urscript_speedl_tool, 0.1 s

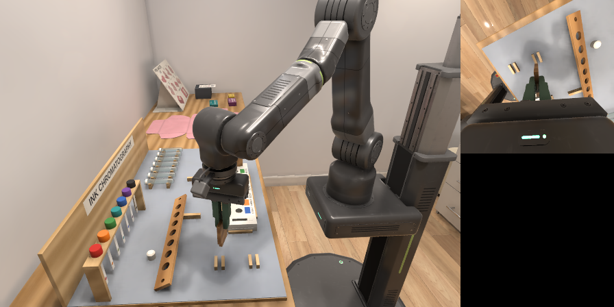R -30 420 485, 0 100 0, -96 -1 29, 7. Base. Camera 539, -1 46 89, 100 3 0

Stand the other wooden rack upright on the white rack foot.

speedl(in_tool([-0.056, 0.002, -0.012, 0.00, 0.01, 0.71]), a=5)
rq_move(255)
set_base([0.000, 0.000, 0.00])
